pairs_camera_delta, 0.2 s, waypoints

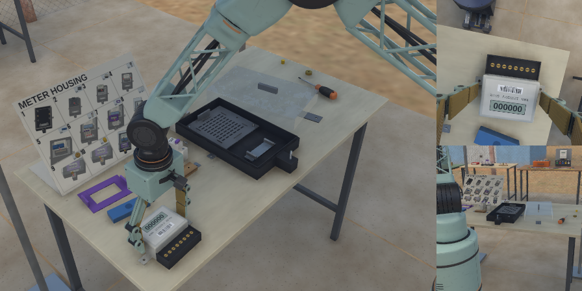R -150 219 1211, 0 78 62, -63 48 -61, 147. Camera 966, 0 -78 -62

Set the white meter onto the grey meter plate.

position x=+0 y=+0 z=+0 rotation rx=+0.0 ry=+0.0 rz=+0.1 grip=-40
